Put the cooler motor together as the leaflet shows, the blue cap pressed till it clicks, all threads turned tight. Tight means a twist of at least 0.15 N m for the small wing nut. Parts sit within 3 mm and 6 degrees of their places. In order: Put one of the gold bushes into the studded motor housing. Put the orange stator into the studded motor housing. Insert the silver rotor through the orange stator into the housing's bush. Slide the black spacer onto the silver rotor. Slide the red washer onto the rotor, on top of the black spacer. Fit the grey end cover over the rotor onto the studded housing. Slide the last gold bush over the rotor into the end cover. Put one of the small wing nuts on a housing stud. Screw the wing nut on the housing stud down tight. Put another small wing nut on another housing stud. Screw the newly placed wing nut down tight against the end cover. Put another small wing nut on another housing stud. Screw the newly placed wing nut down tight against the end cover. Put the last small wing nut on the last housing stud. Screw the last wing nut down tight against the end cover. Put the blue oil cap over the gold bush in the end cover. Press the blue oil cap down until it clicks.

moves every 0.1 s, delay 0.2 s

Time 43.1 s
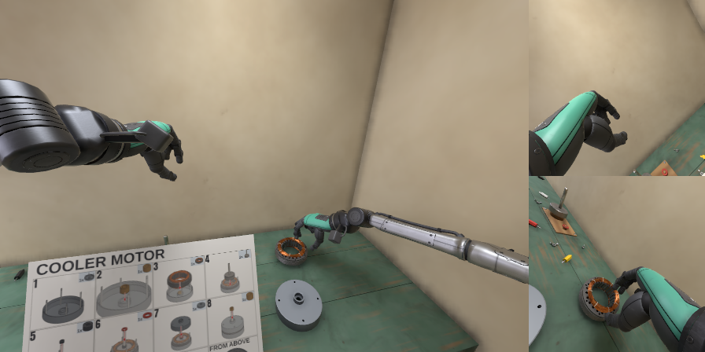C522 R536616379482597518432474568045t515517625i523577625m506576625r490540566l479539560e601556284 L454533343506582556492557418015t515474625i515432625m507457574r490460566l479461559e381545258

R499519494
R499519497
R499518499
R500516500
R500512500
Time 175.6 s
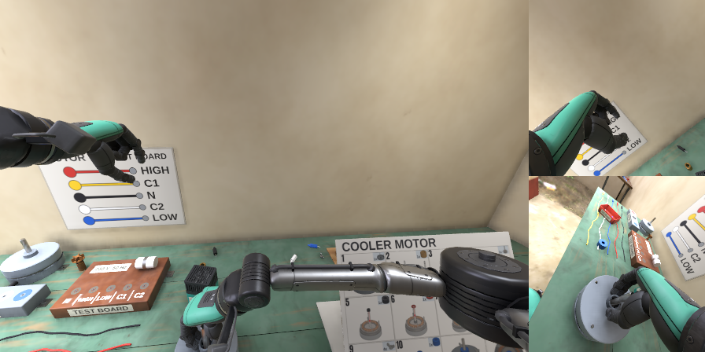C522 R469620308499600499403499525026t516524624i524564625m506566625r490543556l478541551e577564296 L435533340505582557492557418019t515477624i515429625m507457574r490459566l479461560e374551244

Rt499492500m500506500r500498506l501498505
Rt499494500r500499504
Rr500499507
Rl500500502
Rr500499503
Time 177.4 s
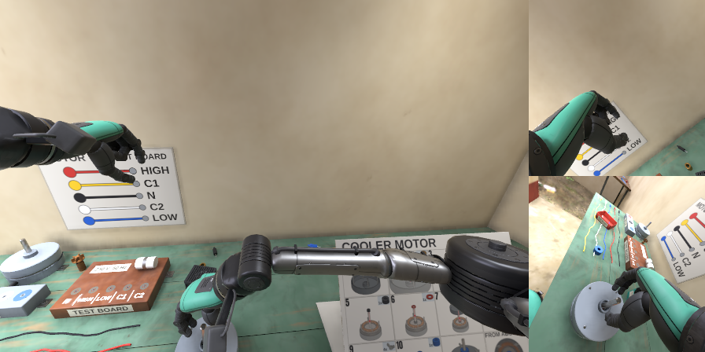C522 R469608308499600500403499525043t515518624i524575625m506575625r490540566l479539559e578560297 L435533340505582557492557418019t515477624i515429625m507457574r490459566l479461560e374551244

R500490500
hold
hold
L500506502499500499500t500503500i499497500
L500515504497500497500t500504500
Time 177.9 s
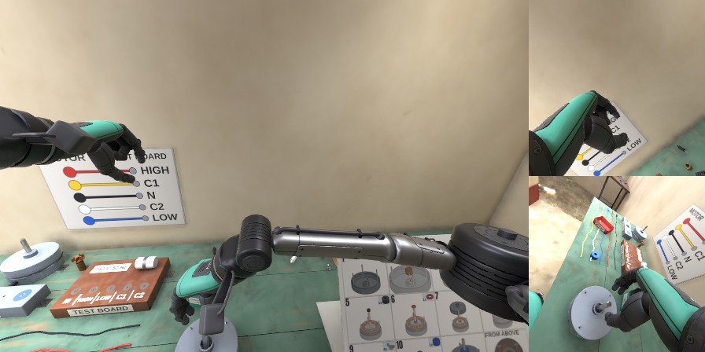C522 R469600308499600499403499525043t515518624i524575625m506575625r490540566l479539559e578555298 L435533340505582557492557418019t515477624i515429625m507457574r490459566l479461560e374551244

L500528508495500495500
L500538512493500493500i500499500
R500499500 L500546514491500491500
L500549514491500490500
L500550515491500490500
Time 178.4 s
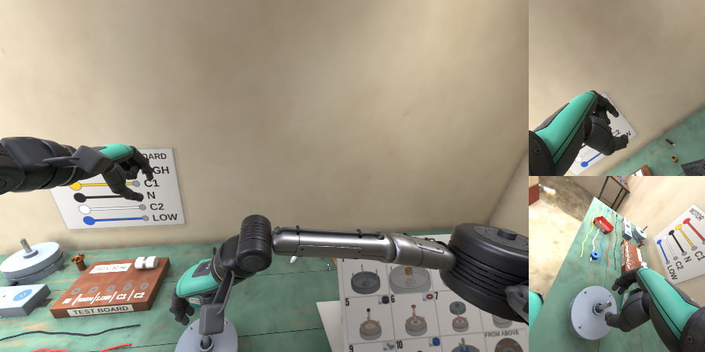C522 R469600308499600499403499525043t515518624i524575625m506575625r490540566l479539559e578555298 L435546344512586550497550414024t515480624i515426625m507456574r490459566l479461560e374554243

L501550515491500491500
R500500500 L501550514491500491500
L500550514491500491500e504512504
L500550515491500490500
L500550515491500490500
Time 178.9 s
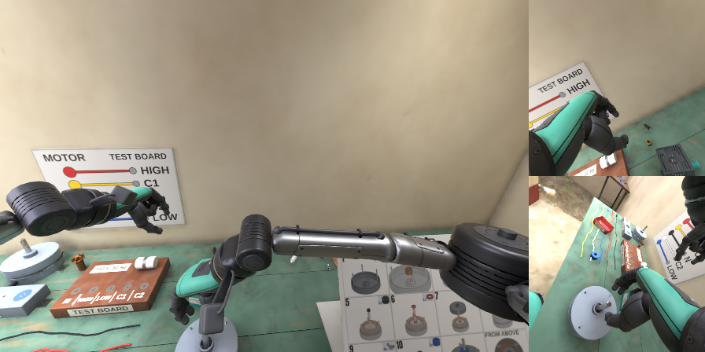C522 R469600308499600499403499525043t515518624i524575625m506575625r490540566l479539559e578554298 L436574351528590534504534406024t515480624i515426625m507456574r490459566l479461560e376561244

L500551514491500491500
L500550515491500491500
L500549517491500491500
L500547519491500491500
L501542523492500491500
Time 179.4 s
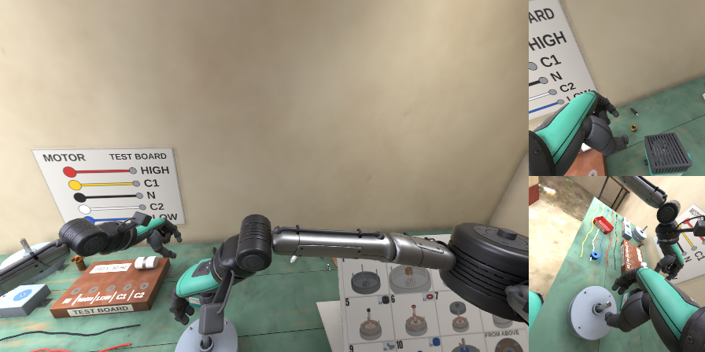C522 R469600308499600499403499525043t515518624i524575625m506575625r490540566l479539559e578555298 L436601359545588518508516402024t515480624i515426625m507456574r490459566l479461560e380570249

L501535526493500492500
L501524522495500495500
L501513515497499497500
L500505507
hold
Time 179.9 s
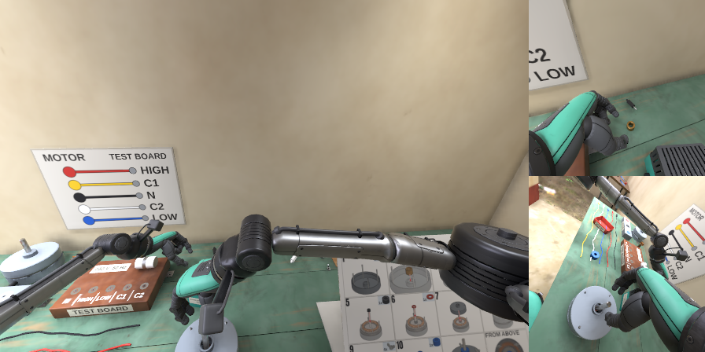C522 R469600308499600499403499525043t515518624i524575625m506575625r490540566l479539559e578554297 L438620370557582505508501400024t515480624i515426625m507456574r490459566l479461560e392579260

L500499500500500500500
hold
hold
hold
hold
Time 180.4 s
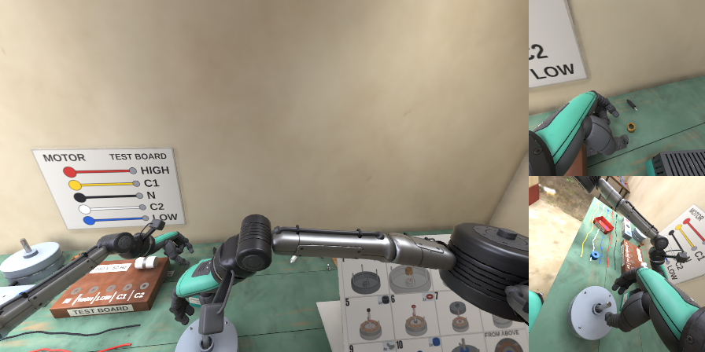C522 R469600308499600499403499525043t515518624i524575625m506575625r490540566l479539559e578555298 L438621372557582505509500400024t515480624i515426625m507456574r490459566l479461560e394580262

L502503501
L505507503
L510513505
L513518506
L514521505
L513519503e509504506
